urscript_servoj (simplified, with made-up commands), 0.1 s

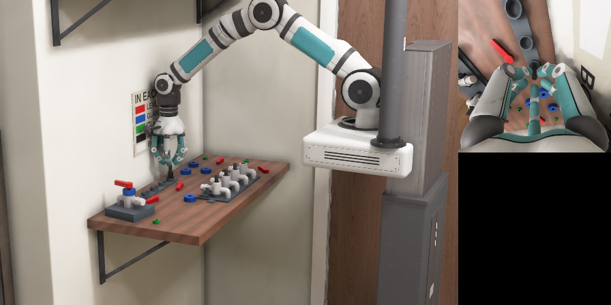R joints -4 48 81 0 50 71, 687 40 75, 0 -1 -100, 39 -92 1, 24, tips 0 -20 147, 19 -6 147, 12 16 147, -12 16 146, -19 -7 146. Torso joints 705. Base. Camera -485 1873 666, 45 -86 -25, -89 -46 0
servoj([-0.0655, 0.8460, 1.4188, -0.0085, 0.8730, 1.2366])
rq_move(216)
set_thumb([0.000, -0.020, 0.147])
set_index([0.019, -0.006, 0.147])
set_middle([0.012, 0.016, 0.147])
set_ring([-0.012, 0.016, 0.146])
set_little([-0.019, -0.007, 0.146])
set_torso([0.705])
set_base([0.000, 0.000, 0.0000])

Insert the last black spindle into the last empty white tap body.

servoj([-0.0657, 0.8628, 1.4204, -0.0086, 0.8548, 1.2369])
set_middle([0.013, 0.017, 0.146])
set_base([0.000, 0.000, 0.0004])
